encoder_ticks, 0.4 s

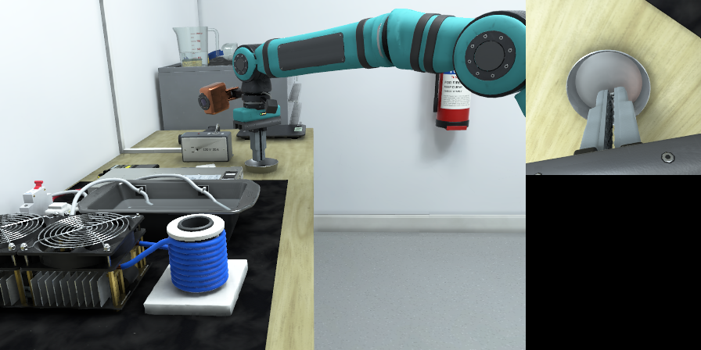R joints -5 44 53 0 83 7, 1054 83 37, 0 0 -100, 3 100 0, 4. Camera 180 766 328, 75 -59 -29, -63 -78 -4
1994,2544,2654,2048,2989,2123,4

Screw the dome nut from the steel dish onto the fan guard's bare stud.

1965,2513,2605,2047,3071,2003,0
